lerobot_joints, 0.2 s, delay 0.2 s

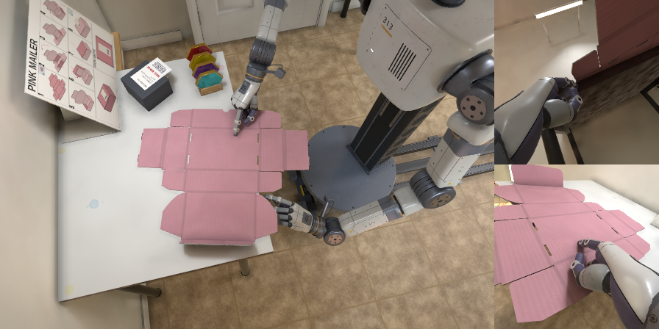R joints 9 58 -36 126 37 -47 51, 438 -170 790, 0 38 -92, 98 16 7, 0, tips 32 78 94, 34 124 114, 6 40 64, -10 38 59, -22 37 55. L joints 2 15 -18 67 -19 56 35, 525 103 722, 71 -66 -25, -18 17 -97, 0, tips 33 -78 95, 29 -110 122, 5 -40 64, -10 -37 59, -22 -38 54. Torso joints 647. Camera 717 344 1761, -18 -36 -92, -87 49 -2
{"right_j1.pos": 9.2, "right_j2.pos": 57.6, "right_j3.pos": -35.6, "right_j4.pos": 126.2, "right_j5.pos": 36.6, "right_j6.pos": -47.4, "right_j7.pos": 51.4, "right_grip.pos": 0, "right_thumb_x.pos": 32.4, "right_thumb_y.pos": 77.6, "right_thumb_z.pos": 94.3, "right_index_x.pos": 34.4, "right_index_y.pos": 124.5, "right_index_z.pos": 113.9, "right_middle_x.pos": 5.7, "right_middle_y.pos": 40.1, "right_middle_z.pos": 64.2, "right_ring_x.pos": -10.2, "right_ring_y.pos": 37.9, "right_ring_z.pos": 58.8, "right_little_x.pos": -22.2, "right_little_y.pos": 37.4, "right_little_z.pos": 54.7, "left_j1.pos": 1.9, "left_j2.pos": 15.1, "left_j3.pos": -17.9, "left_j4.pos": 67.4, "left_j5.pos": -18.9, "left_j6.pos": 56.1, "left_j7.pos": 35.0, "left_grip.pos": 0, "left_thumb_x.pos": 32.7, "left_thumb_y.pos": -78.4, "left_thumb_z.pos": 94.8, "left_index_x.pos": 28.9, "left_index_y.pos": -109.9, "left_index_z.pos": 121.6, "left_middle_x.pos": 5.5, "left_middle_y.pos": -40.4, "left_middle_z.pos": 64.2, "left_ring_x.pos": -9.7, "left_ring_y.pos": -37.5, "left_ring_z.pos": 58.6, "left_little_x.pos": -22.1, "left_little_y.pos": -37.6, "left_little_z.pos": 54.5, "t1.pos": 646.7}

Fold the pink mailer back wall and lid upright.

{"right_j1.pos": 6.4, "right_j2.pos": 57.6, "right_j3.pos": -36.5, "right_j4.pos": 129.1, "right_j5.pos": 34.0, "right_j6.pos": -50.3, "right_j7.pos": 53.7, "right_grip.pos": 0, "right_thumb_x.pos": 32.8, "right_thumb_y.pos": 78.0, "right_thumb_z.pos": 94.2, "right_index_x.pos": 26.6, "right_index_y.pos": 107.4, "right_index_z.pos": 122.2, "right_middle_x.pos": 5.6, "right_middle_y.pos": 39.7, "right_middle_z.pos": 64.8, "right_ring_x.pos": -10.3, "right_ring_y.pos": 38.0, "right_ring_z.pos": 59.2, "right_little_x.pos": -21.9, "right_little_y.pos": 37.4, "right_little_z.pos": 54.8, "left_j1.pos": 2.0, "left_j2.pos": 15.1, "left_j3.pos": -18.0, "left_j4.pos": 67.4, "left_j5.pos": -18.9, "left_j6.pos": 55.9, "left_j7.pos": 35.1, "left_grip.pos": 0, "left_thumb_x.pos": 33.3, "left_thumb_y.pos": -77.7, "left_thumb_z.pos": 94.9, "left_index_x.pos": 28.8, "left_index_y.pos": -109.6, "left_index_z.pos": 121.4, "left_middle_x.pos": 5.5, "left_middle_y.pos": -40.4, "left_middle_z.pos": 64.1, "left_ring_x.pos": -9.8, "left_ring_y.pos": -37.5, "left_ring_z.pos": 58.5, "left_little_x.pos": -21.7, "left_little_y.pos": -37.4, "left_little_z.pos": 54.4, "t1.pos": 645.5}
